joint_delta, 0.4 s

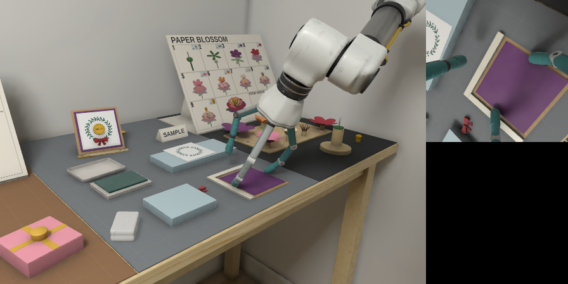R joints 69 46 -122 127 18 -73 -70, 467 -141 25, 46 -4 -89, -88 6 -46, 98, tips 0 -53 200, 50 26 199, -50 26 199. Torso joints 455. Base. Camera 44 435 329, 63 -70 -33, -73 -68 4

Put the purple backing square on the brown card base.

R578474542426830581338485t500500500i493499500m507499500 B500500500
